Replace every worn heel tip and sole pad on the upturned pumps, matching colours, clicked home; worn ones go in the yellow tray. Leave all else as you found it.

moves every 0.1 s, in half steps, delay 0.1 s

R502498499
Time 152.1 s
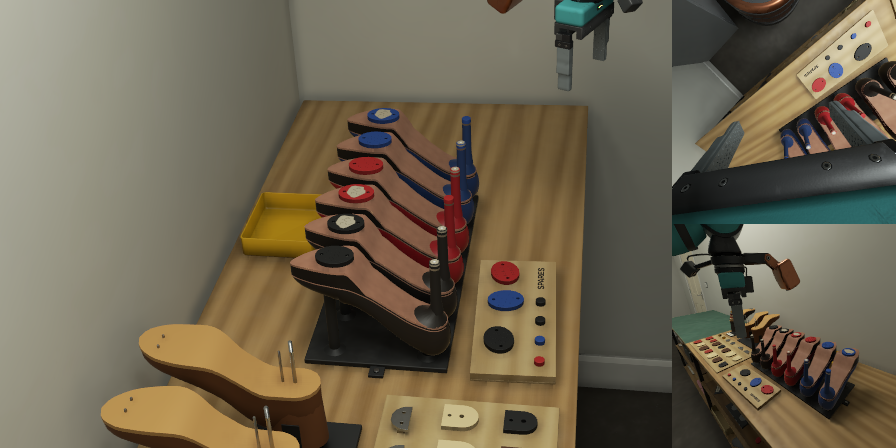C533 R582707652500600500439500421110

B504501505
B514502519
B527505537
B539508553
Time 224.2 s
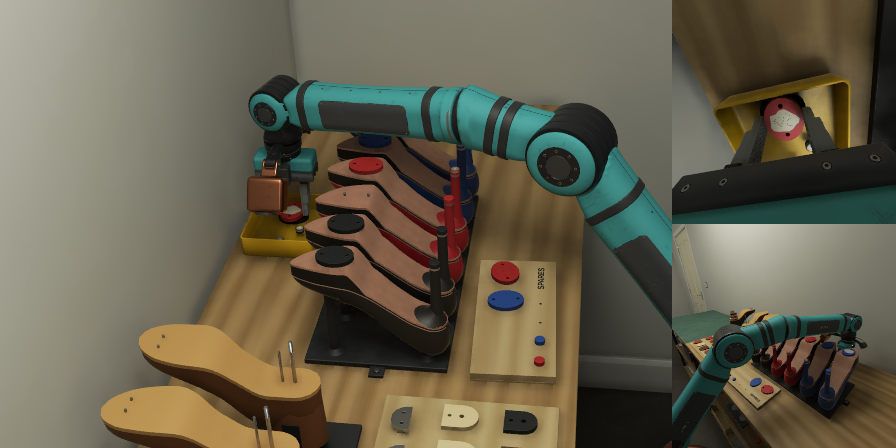C533 R456792699500600500598500479046

hold
R501496498500500500510
R502496499500500500509
hold
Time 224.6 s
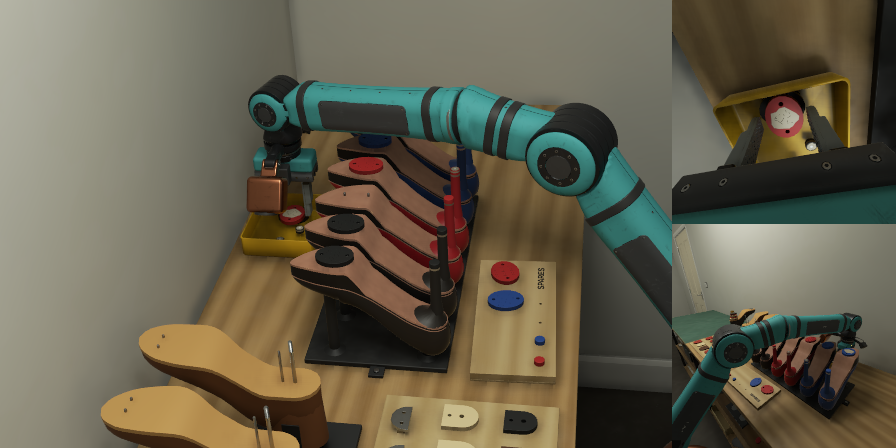C533 R456792699500600500598500479055

hold
R501480498
R503450495
R508410492
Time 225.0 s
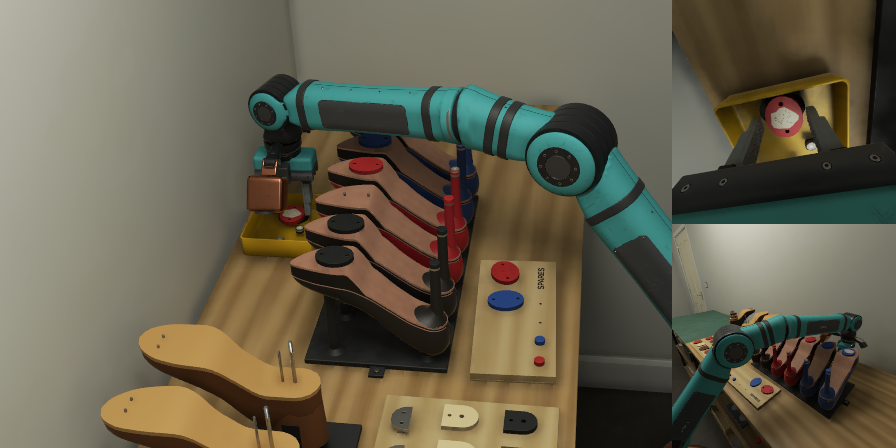C533 R456790699500600500598500479055

R521370486501498502500
R532344479501498502506
R539328475
R540328472500498500500
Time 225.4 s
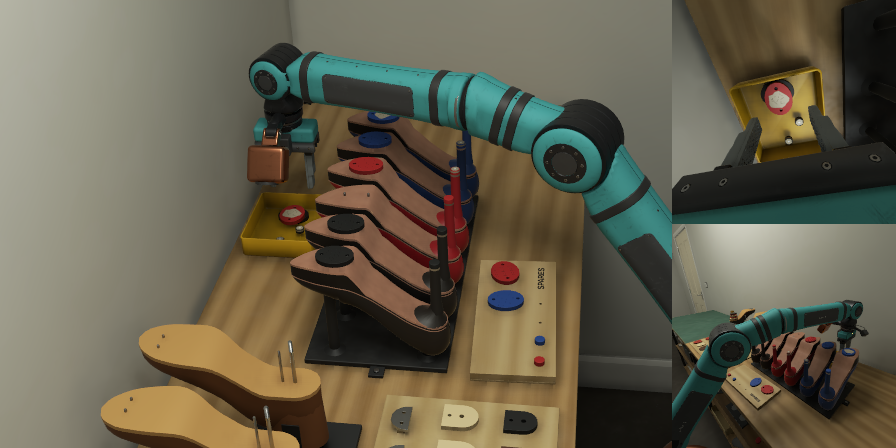C533 R459773697500600500598500480061

R539338475
R544356471
R554378464500498500500
R575408450500496500500
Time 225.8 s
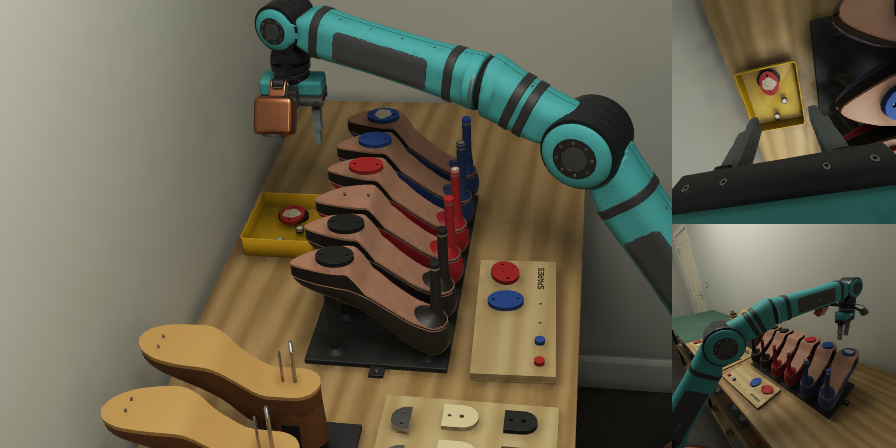C533 R465749693500600500598500481061

R598438435500494500500
R622462423500492500500
R638480412500492500500
R648490405500492500500
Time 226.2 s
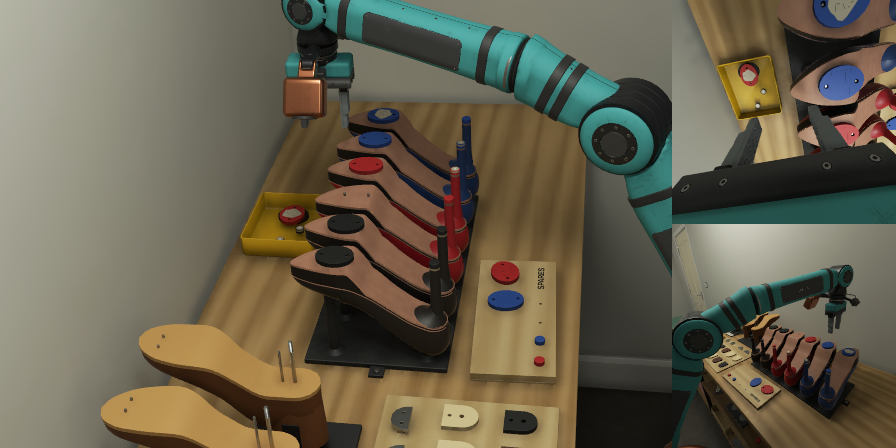C533 R480739684500600500599500484061

R651496402500492500500
R655498401499492498500
R655498401499492498500
R655498401499492498500
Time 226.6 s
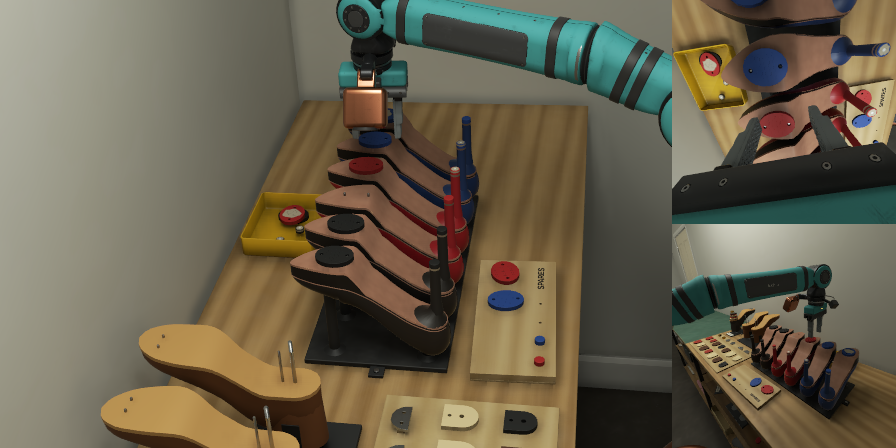C533 R502739669500600500599500488061

R655498401500492500500
R652504404500492500500
R647514408500492500500
R634528415
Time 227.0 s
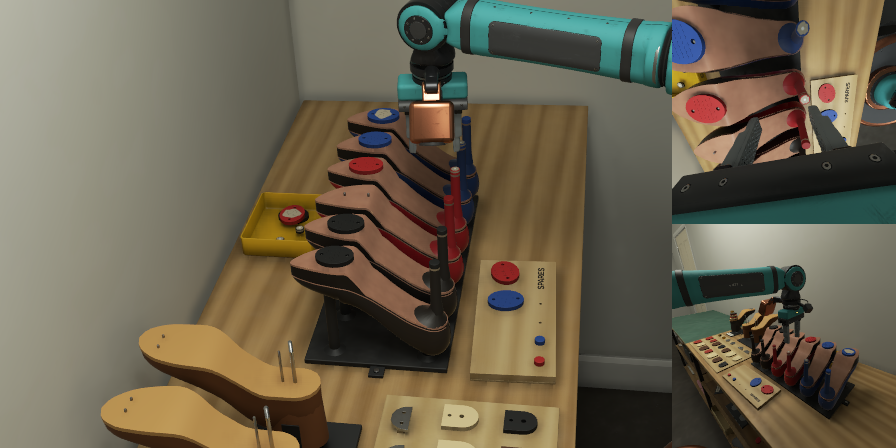C533 R526739654500600501600501492061

R618542424498494499500
R599562437
R579588449498496499500
R560616463
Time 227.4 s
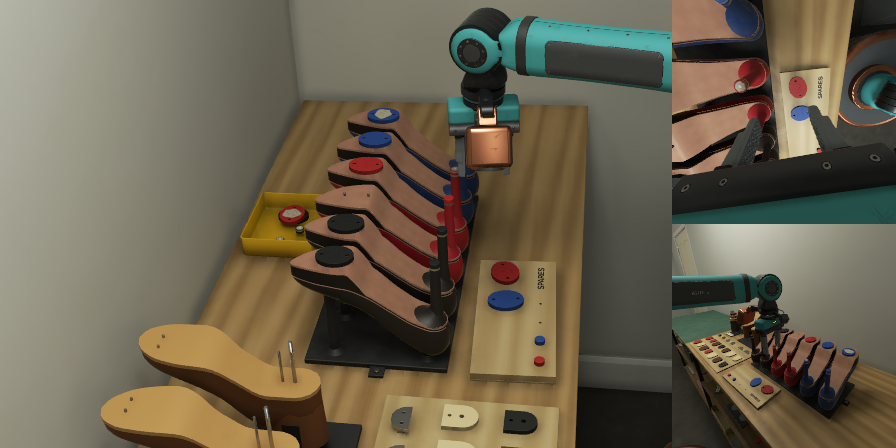C533 R543746643500600500600500495061

R541636474500498500500
R523648485
R511652493
R505640496
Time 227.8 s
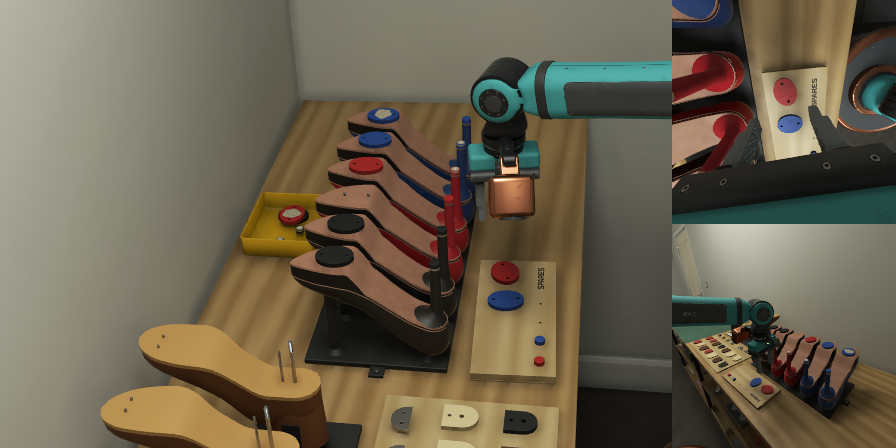C533 R549770639500600500600500496061

R504616499
R504582499
R504546499
hold
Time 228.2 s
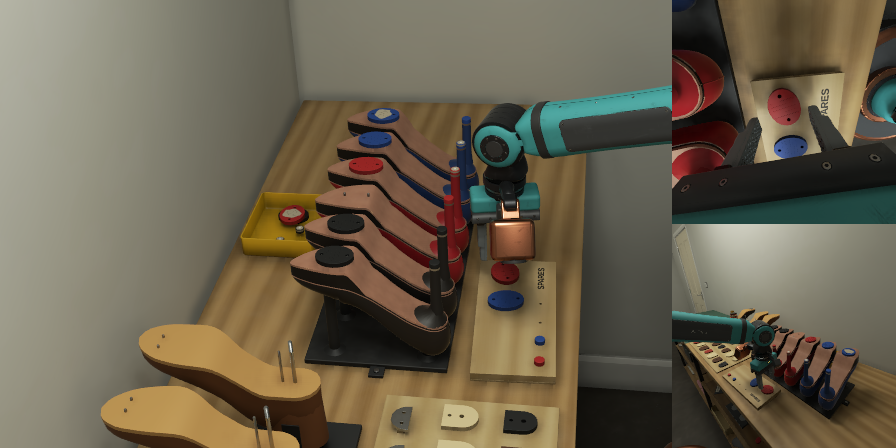C533 R550785639500600500600500496061

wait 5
R500498500
hold
hold
R502514499500498500500
R502528499500496500500
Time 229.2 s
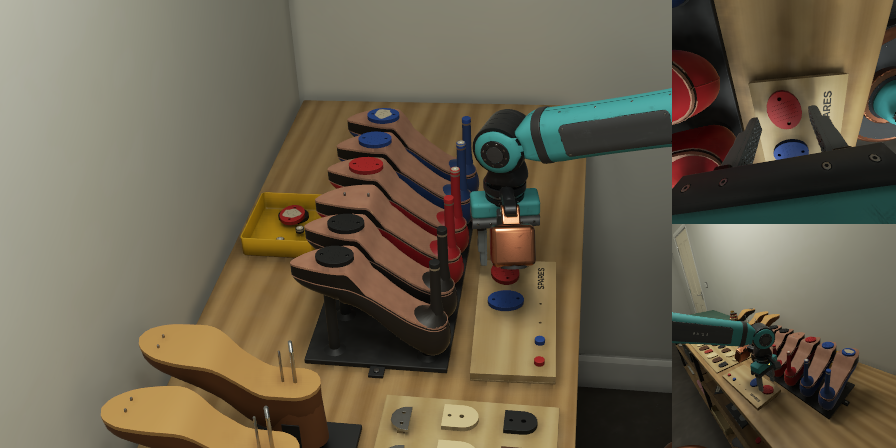C533 R550786639500600500600500496061

R502536499
R502534499
R502524499
hold
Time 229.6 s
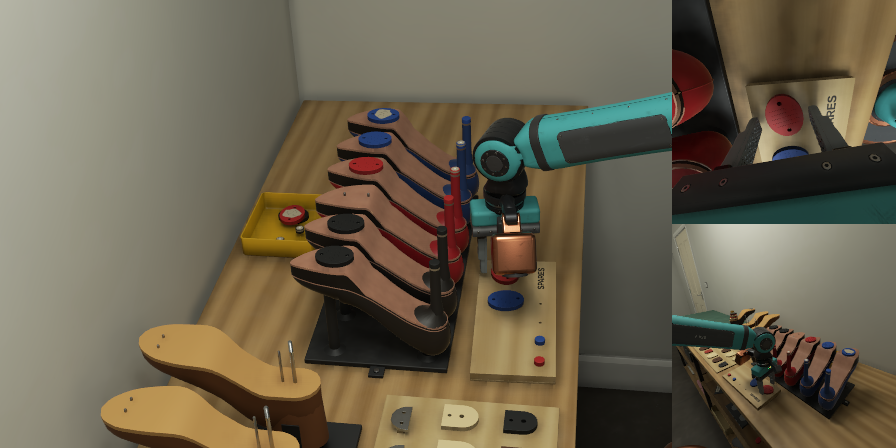C533 R550791639500600500600500498061

hold
hold
R501500498500500500460
R501498498500500500460
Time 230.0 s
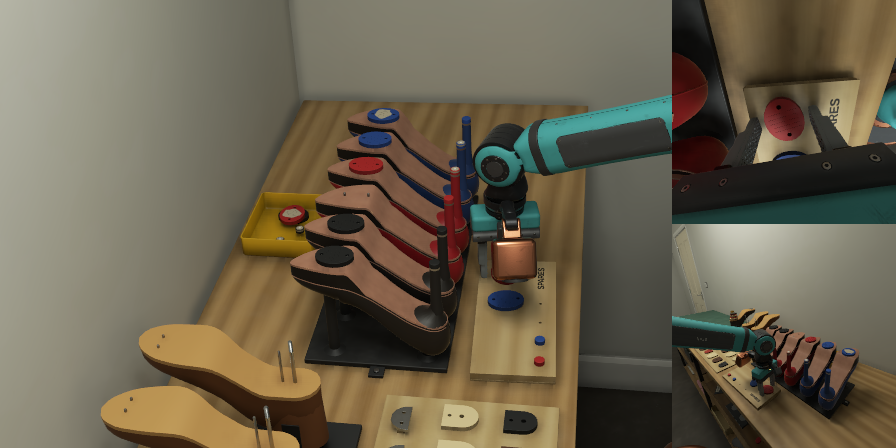C533 R550793639500600500600500498061

R501498498500500500460
R502498499500500500490
R502496499500500500490
R502488499500500500490
R502478499
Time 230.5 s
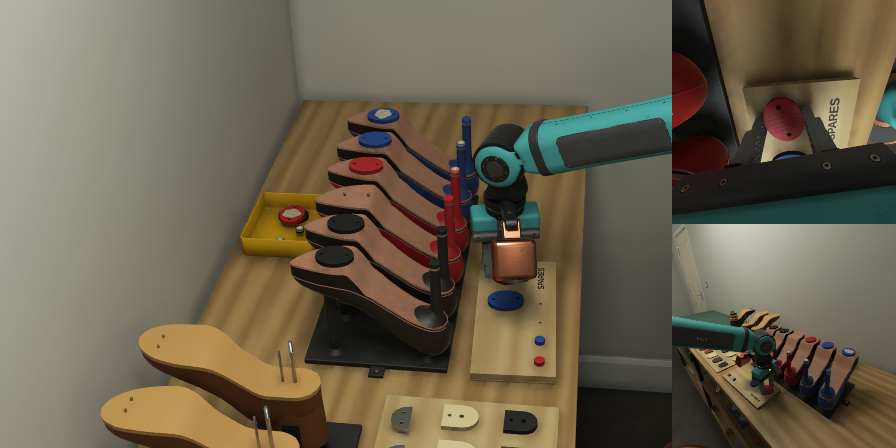C533 R550793639500600500600500498046

R502468499
R502466499
R502472499
hold
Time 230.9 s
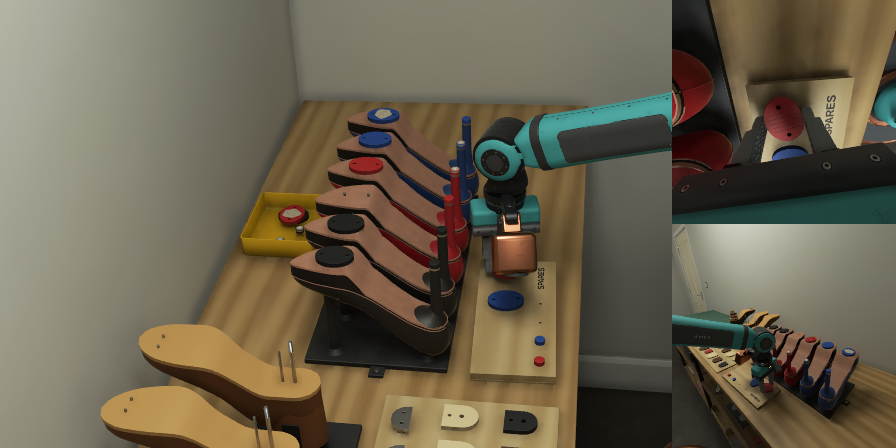C533 R550789639500600500600500498046

hold
hold
hold
R500466500
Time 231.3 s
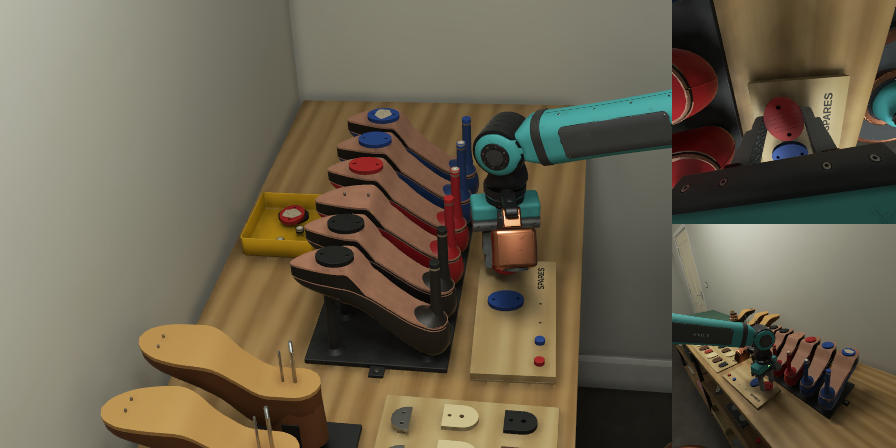C533 R550787639500600500600500498046

R500432500
R500384500
R501354498500502500500
R493340498500508500500
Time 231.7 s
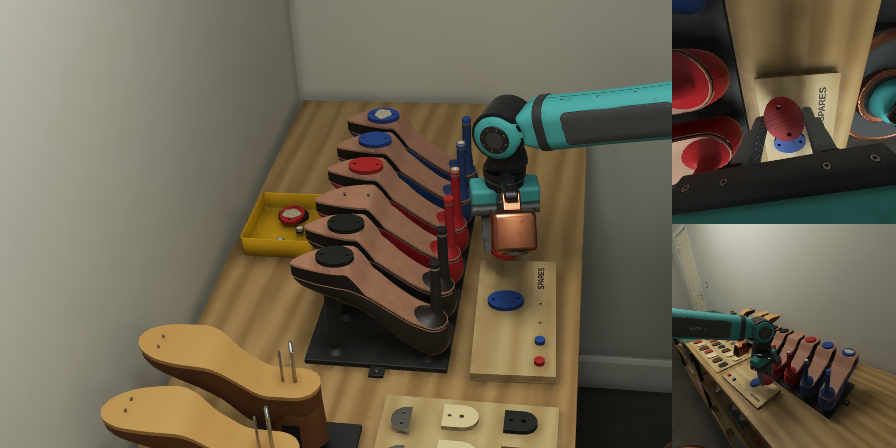C533 R550777639500600500600500498046

R485342500500516500500
R471354500500526500500
R461368500500536500500
R449392502500546500500
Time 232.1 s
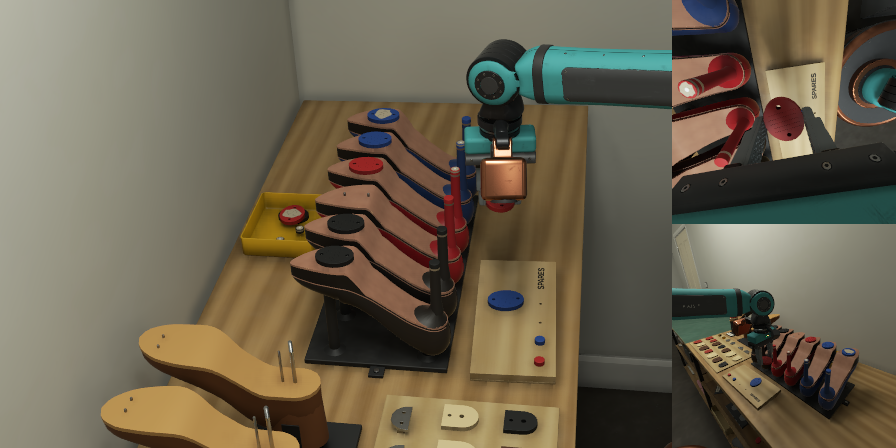C533 R547753639500600500599500490046

R440418502500554500500
R428442503500564500500
R418462502500574500500
R412474504500580500500
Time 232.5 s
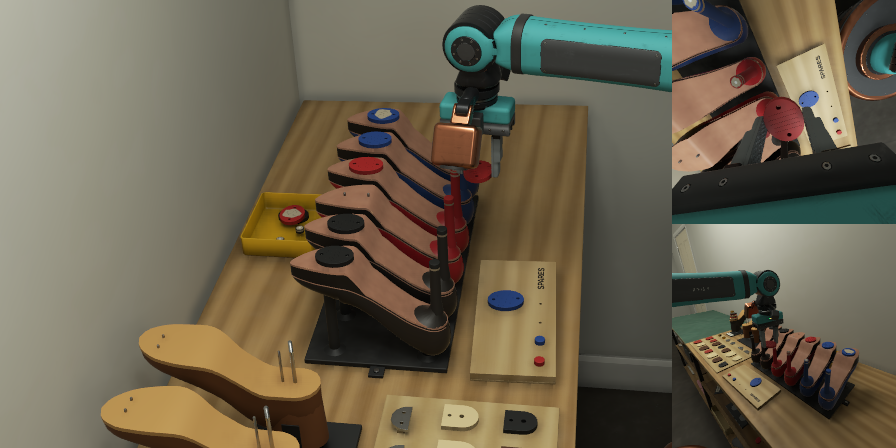C533 R538741639500600500592500461046

R407484503500582500500
R407492503501582502500
R407496503501582502500
R407498503501584502500
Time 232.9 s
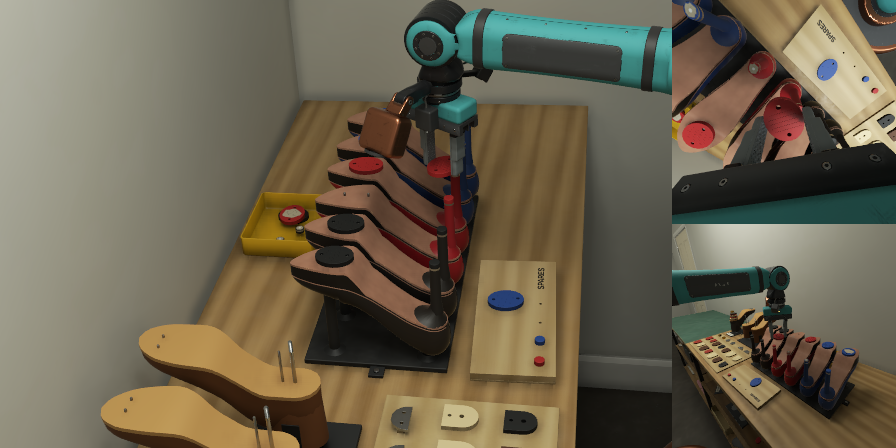C533 R523738640500600500567499426046

R407498503501584502500
R407500503500584500500
R407502503500582500500
R407510503500582500500
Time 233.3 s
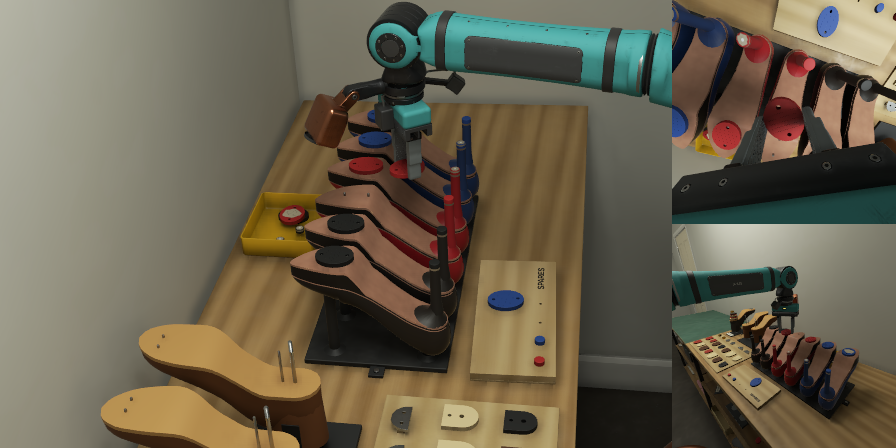C533 R509738641500600500528499404046

R409516502502580501500
R420520503502574501500
R430522503502564501500
R449528502500548500500
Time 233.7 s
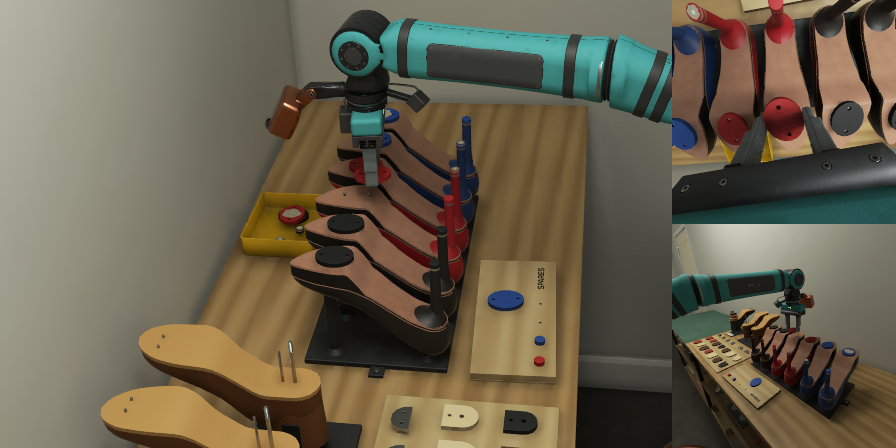C533 R495741641500600500487500401046

R465532501500532500500
R481526499
hold
hold
